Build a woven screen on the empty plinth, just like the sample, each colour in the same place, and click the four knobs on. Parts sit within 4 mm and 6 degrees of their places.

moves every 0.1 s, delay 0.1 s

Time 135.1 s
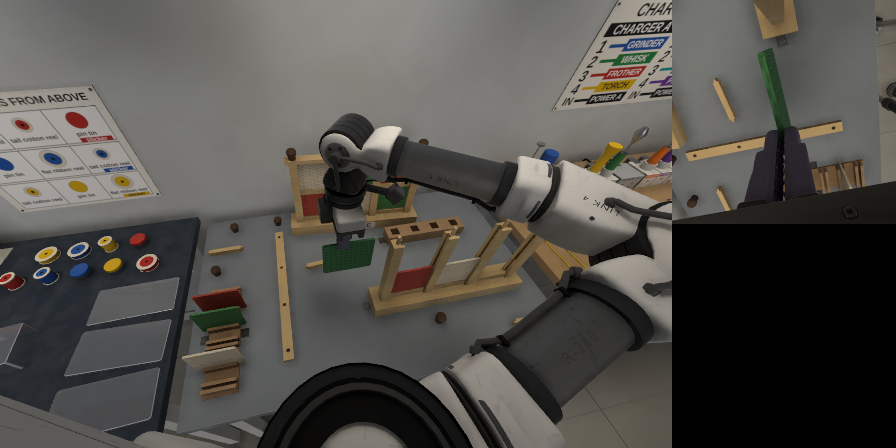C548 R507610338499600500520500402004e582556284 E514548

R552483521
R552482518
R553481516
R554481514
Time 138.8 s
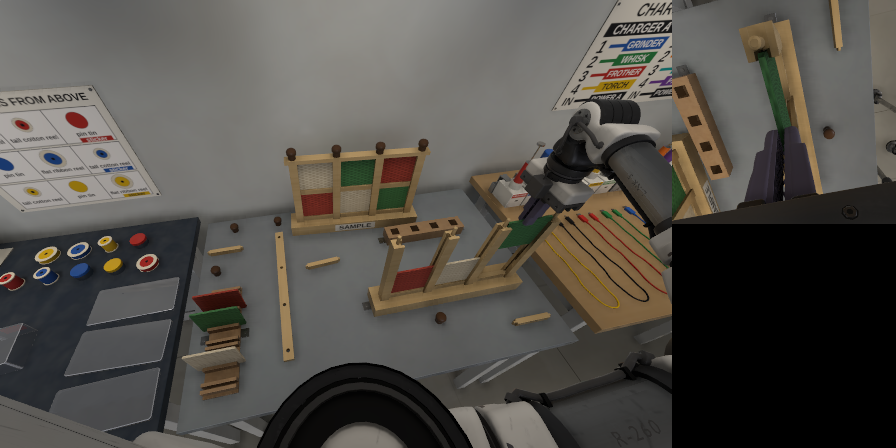C548 R604617352500600500520500402004e591568263 E514548

R500547500
R500546500
R500544500
R500540499
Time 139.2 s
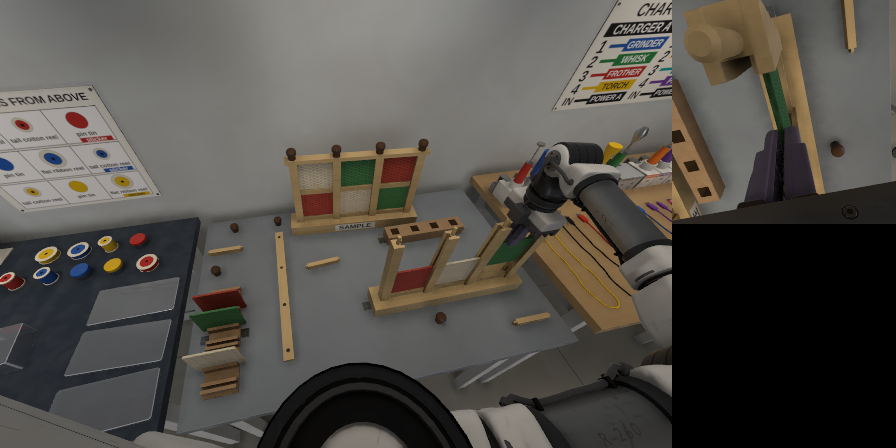C548 R604636352499600500520500402004e592577263 E514548

R500531499
R500521500
R501510500
hold
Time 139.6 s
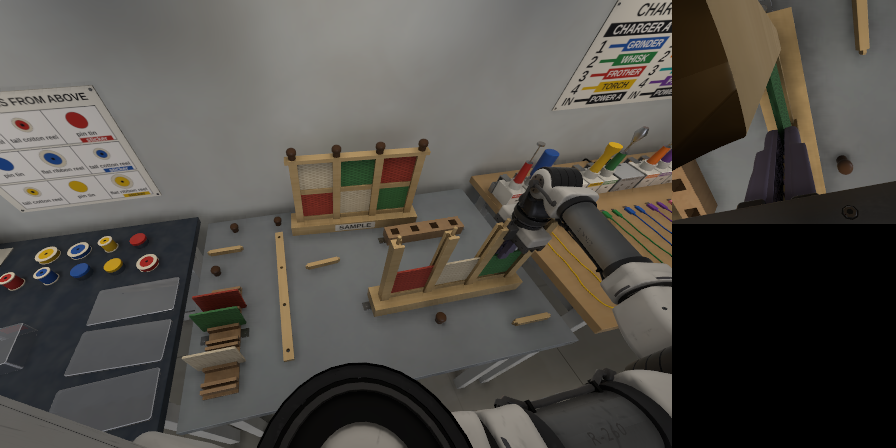C548 R604645352499600500520500402004e592582263 E514548

hold
hold
R500501500500500499532
hold
hold
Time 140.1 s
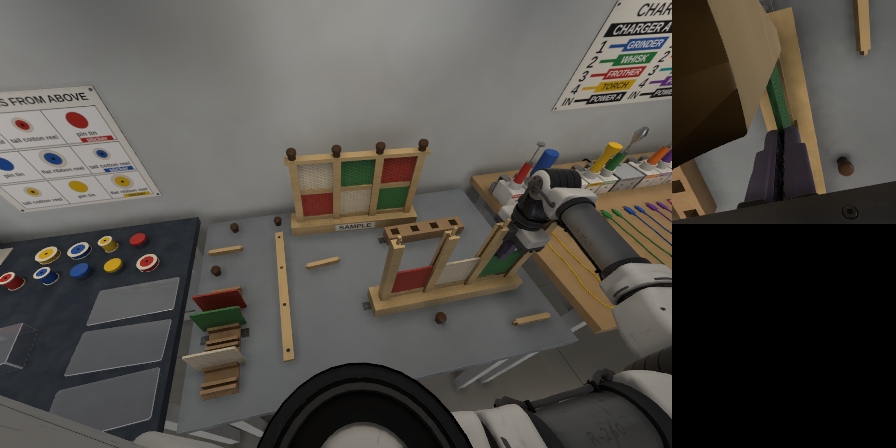C548 R604645352500600500520500402008e592582262 E514548

hold
hold
hold
R500498500
R500490500
